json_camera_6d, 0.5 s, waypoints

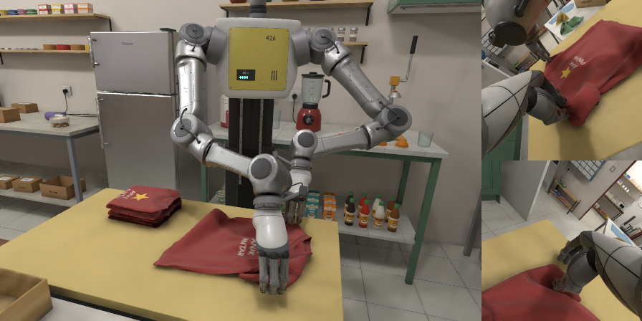R 75 257 651, -2 95 31, 1 31 -95, 40, tips 14 23 134, 25 79 136, 6 80 136, -11 80 131. L 146 174 892, -2 95 31, 27 -30 92, 0, tips 16 -38 135, 25 -53 136, 9 -55 137, -11 -51 131. Base. Camera 472, 2 -95 -31
{"right": {"position": [0.075, 0.257, 0.651], "rotation": [1.000, 0.018, 0.015, 0.009, 0.313, -0.950], "gripper": 0.040, "thumb": [0.014, 0.023, 0.134], "index": [0.025, 0.079, 0.136], "middle": [0.006, 0.080, 0.136], "ring": [-0.011, 0.080, 0.131]}, "left": {"position": [0.146, 0.174, 0.892], "rotation": [-0.963, -0.101, 0.251, 0.270, -0.297, 0.916], "gripper": 0.000, "thumb": [0.016, -0.038, 0.135], "index": [0.025, -0.053, 0.136], "middle": [0.009, -0.055, 0.137], "ring": [-0.011, -0.051, 0.131]}, "base": [0.000, 0.000, 0.000]}

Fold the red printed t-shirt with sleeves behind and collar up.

{"right": {"position": [0.074, 0.269, 0.655], "rotation": [1.000, 0.022, -0.005, -0.011, 0.302, -0.953], "gripper": 0.042, "thumb": [0.014, 0.022, 0.134], "index": [0.025, 0.079, 0.135], "middle": [0.006, 0.079, 0.135], "ring": [-0.011, 0.081, 0.131]}, "left": {"position": [0.146, 0.174, 0.892], "rotation": [-0.963, -0.100, 0.252, 0.270, -0.297, 0.916], "gripper": 0.000, "thumb": [0.021, -0.075, 0.118], "index": [0.020, -0.033, 0.126], "middle": [0.006, -0.043, 0.131], "ring": [-0.011, -0.051, 0.131]}, "base": [0.000, 0.000, 0.000]}
